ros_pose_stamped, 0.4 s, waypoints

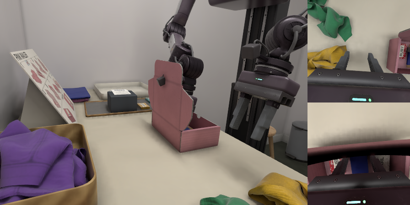R 364 16 29, 22 -4 -97, -18 -98 0, 60. L 378 279 126, 34 -6 -94, -18 -98 0, 50. Base. Camera 768 503 290, -53 -81 -27, -84 54 4
right_pose: {position: {x: 0.3635, y: 0.0160, z: 0.0295}, orientation: {x: 0.990, y: -0.089, z: 0.113, w: 0.010}}
right_gripper: {position: 0.0596}
left_pose: {position: {x: 0.3783, y: 0.2792, z: 0.1257}, orientation: {x: 0.981, y: -0.087, z: 0.173, w: 0.016}}
left_gripper: {position: 0.0501}
base: {forward: 0.0000, left: 0.0000, turn_left: 0.000}

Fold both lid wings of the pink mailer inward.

right_pose: {position: {x: 0.3528, y: 0.0165, z: 0.1061}, orientation: {x: 0.990, y: -0.089, z: 0.113, w: 0.009}}
right_gripper: {position: 0.0556}
left_pose: {position: {x: 0.3780, y: 0.2793, z: 0.1259}, orientation: {x: 0.981, y: -0.087, z: 0.173, w: 0.015}}
base: {forward: 0.0002, left: 0.0001, turn_left: 0.000}
